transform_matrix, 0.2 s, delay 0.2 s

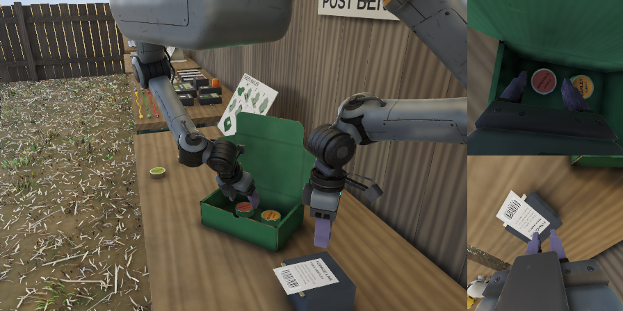R 180 -160 143, 0 -1 -100, 87 50 -1, 22. L 252 181 55, 48 15 -86, 30 -95 0, 70. Base. Camera -356 -536 611, 57 72 -40, 78 -63 -2
right matrix: -0.498 0.867 -0.002 0.180 0.867 0.498 -0.008 -0.160 -0.006 -0.006 -1.000 0.143; gripper: 0.022
left matrix: 0.825 0.300 0.479 0.252 0.258 -0.954 0.153 0.181 0.503 -0.003 -0.864 0.055; gripper: 0.070
base: 0.000 0.000 0.000

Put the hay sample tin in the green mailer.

right matrix: -0.498 0.867 -0.002 0.180 0.867 0.498 -0.009 -0.159 -0.007 -0.006 -1.000 0.143
left matrix: 0.839 0.299 0.455 0.234 0.262 -0.954 0.145 0.228 0.478 -0.002 -0.879 0.124
